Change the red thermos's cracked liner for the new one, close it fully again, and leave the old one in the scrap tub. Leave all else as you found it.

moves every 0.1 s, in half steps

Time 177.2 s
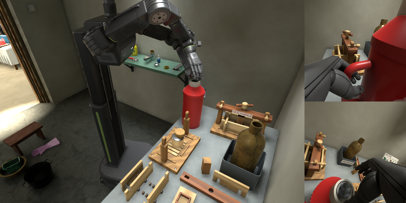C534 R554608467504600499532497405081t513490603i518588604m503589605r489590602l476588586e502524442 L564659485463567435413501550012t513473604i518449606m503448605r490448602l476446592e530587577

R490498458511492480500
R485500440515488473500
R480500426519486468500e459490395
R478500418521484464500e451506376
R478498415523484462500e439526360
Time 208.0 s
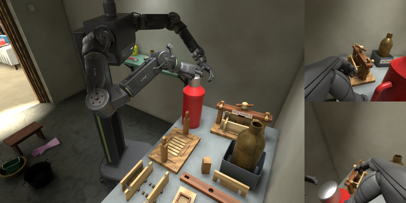C534 R542596446530567568592500460081t513491604i520585606m505588605r492534555l482533549e447596389 L577636507463567435413501550050t513492604i518429606m503430605r490429602l477427592e531563590

hold
hold
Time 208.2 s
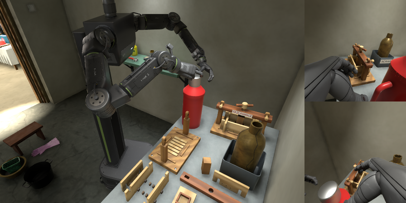C534 R542596446530567568592500460081t513491604i520585606m505588605r492534555l482533549e447596389 L577636507463567435413501550050t513492604i518429606m503430605r490429602l477427592e531563590

hold
hold
hold
hold
hold
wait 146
done
